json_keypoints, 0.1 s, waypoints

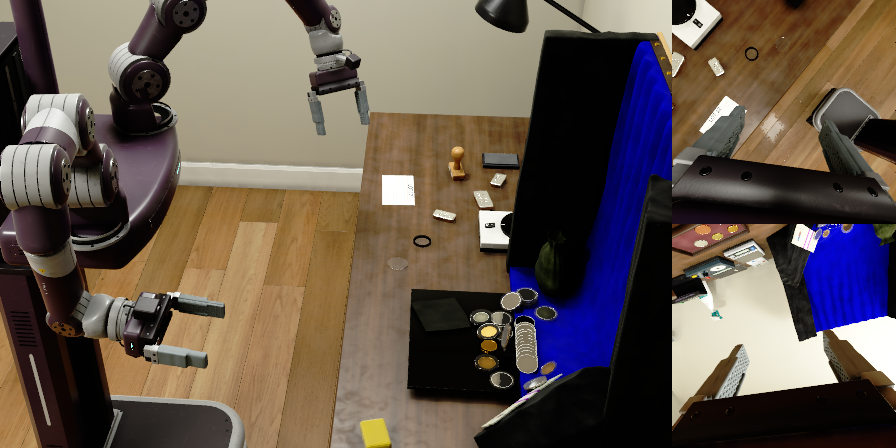R 308 -412 270, 99 -8 -8, 8 99 11, 94. L 458 313 236, 22 -37 -90, -87 -49 -1, 94. Camera 616 -1514 1285, -8 81 -58, 100 9 -1
{"right": {"points": [188.9, -403.2, 278.5, 303.5, -468.8, 263.5, 313.0, -355.8, 275.6]}, "left": {"points": [431.7, 358.0, 344.5, 408.4, 285.0, 236.0, 507.6, 341.2, 236.8]}}

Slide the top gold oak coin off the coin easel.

{"right": {"points": [188.5, -402.5, 249.8, 303.0, -468.1, 234.7, 312.6, -355.2, 246.7]}, "left": {"points": [431.5, 358.0, 315.4, 408.3, 284.9, 206.9, 507.5, 341.1, 207.8]}}
